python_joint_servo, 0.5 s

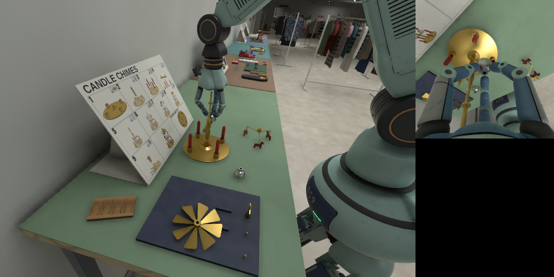R joints 28 21 104 1 52 142, 397 -228 132, -7 -2 -100, -98 -16 7, 23, tips 0 -20 146, 17 10 147, -17 10 146. Torso joints 282. Base. Camera 440 390 423, -5 -84 -55, -100 1 8
arm.servo_j([0.489, 0.364, 1.811, 0.016, 0.902, 2.479])
arm.gripper.move(0.023)
arm.move_thumb(0.000, -0.020, 0.146)
arm.move_index(0.017, 0.010, 0.147)
arm.move_middle(-0.017, 0.010, 0.146)
torso.move(0.282)
base.move(0.000, 0.000, 0.000)

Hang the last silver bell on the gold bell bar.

arm.servo_j([0.499, 0.261, 1.704, 0.011, 1.118, 2.474])
arm.move_index(0.016, 0.009, 0.147)
arm.move_middle(-0.017, 0.010, 0.147)
